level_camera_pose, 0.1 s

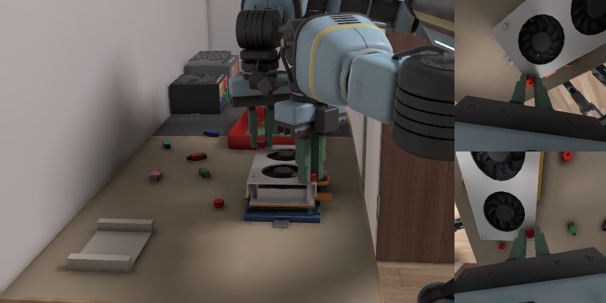R 52 328 1073, 0 100 0, -99 0 -12, 16. L 121 329 892, 0 100 0, 81 0 59, 16. Base. Camera 409, -1 31 95, 100 4 0
R513582518500600500401500488016 L530582473500600500581500559016 B500500500

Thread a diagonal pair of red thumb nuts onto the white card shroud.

R513582518500600500401500487026 L530582473500600500580500560031
